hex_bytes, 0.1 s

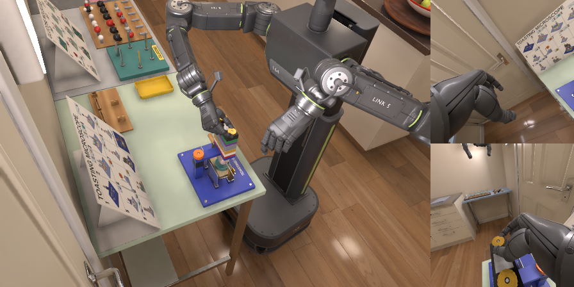R 99 802 731, 75 65 -10, -14 0 -99, 9, tips 12 25 103, 14 56 106, 6 38 53, -9 36 47, -18 35 42. L 182 626 529, 0 100 0, 84 0 55, 33, tips 13 -8 105, 12 -70 105, 5 -37 62, -9 -34 56, -18 -32 50. Base. Camera 1046, 5 76 64, 100 -6 0

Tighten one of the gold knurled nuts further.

800800800800800800FFF8008008008008008008008008008008008008008008007FC7FC803800800800984800800800800800800800800800800800800800800800800800800
